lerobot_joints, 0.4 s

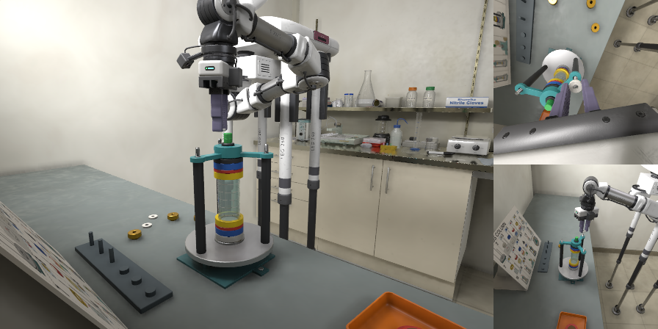R joints -87 105 76 94 74 102 53, 643 315 260, 0 -1 -100, -89 -45 0, 22. Torso joints 677. Base. Camera 1073 735 302, -76 -62 -20, -63 78 0
{"j1.pos": -87.1, "j2.pos": 104.7, "j3.pos": 76.1, "j4.pos": 93.7, "j5.pos": 73.8, "j6.pos": 102.1, "j7.pos": 53.0, "grip.pos": 20, "t1.pos": 677.2, "forward.pos": 0.0, "left.pos": 0.0, "turn_left.pos": 0.0}

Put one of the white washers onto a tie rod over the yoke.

{"j1.pos": -87.3, "j2.pos": 104.1, "j3.pos": 76.8, "j4.pos": 94.4, "j5.pos": 74.6, "j6.pos": 101.4, "j7.pos": 52.8, "grip.pos": 12, "t1.pos": 677.3, "forward.pos": 0.0, "left.pos": 0.0, "turn_left.pos": 0.0}
